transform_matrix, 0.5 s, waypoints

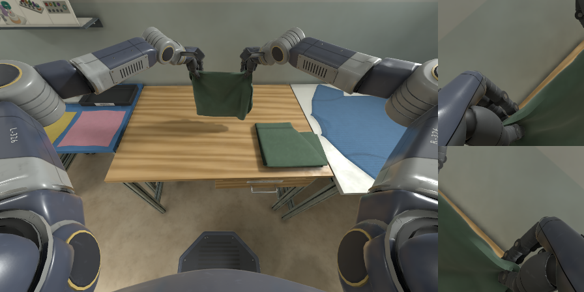R 724 -100 417, 28 14 -95, 90 30 31, 3, tips 14 33 125, 22 51 126, 7 52 127, -13 48 122, -28 49 109. L 727 87 416, 27 -16 -95, -90 31 -31, 3, tips 15 -32 125, 22 -51 126, 2 -49 127, -13 -48 122, -28 -49 110. Base. Head 0 54. Camera 108 6 766, 58 0 -82, 0 -100 0
right matrix: -0.333 0.901 0.277 0.724 0.942 0.305 0.142 -0.100 0.044 0.308 -0.950 0.417; gripper: 0.003; thumb: 0.014 0.033 0.125; index: 0.022 0.051 0.126; middle: 0.007 0.052 0.127; ring: -0.013 0.048 0.122; little: -0.028 0.049 0.109
left matrix: -0.344 -0.899 0.273 0.727 -0.937 0.310 -0.159 0.087 0.058 -0.310 -0.949 0.416; gripper: 0.003; thumb: 0.015 -0.032 0.125; index: 0.022 -0.051 0.126; middle: 0.002 -0.049 0.127; ring: -0.013 -0.048 0.122; little: -0.028 -0.049 0.110
base: 0.000 0.000 0.000
head: -0.001 0.950

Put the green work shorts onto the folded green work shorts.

right matrix: -0.334 0.901 0.277 0.724 0.941 0.304 0.146 -0.105 0.047 0.309 -0.950 0.418; gripper: 0.000; thumb: 0.020 0.071 0.107; index: 0.018 0.029 0.116; middle: 0.005 0.037 0.120; ring: -0.012 0.046 0.122; little: -0.028 0.050 0.109
left matrix: -0.344 -0.899 0.272 0.727 -0.938 0.312 -0.153 0.082 0.053 -0.308 -0.950 0.417; gripper: 0.000; thumb: 0.019 -0.072 0.106; index: 0.019 -0.031 0.116; middle: 0.005 -0.037 0.120; ring: -0.013 -0.047 0.122
base: -0.003 -0.098 0.006
